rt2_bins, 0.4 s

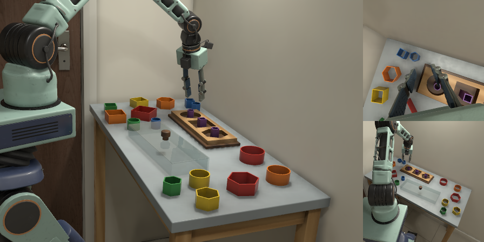R 695 69 91, 30 13 -95, 22 -97 -6, 48. Base. Camera -462 -1088 522, 65 69 -31, 74 -67 6

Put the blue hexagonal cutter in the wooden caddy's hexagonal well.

0 148 142 130 128 107 182 167 128 128 128
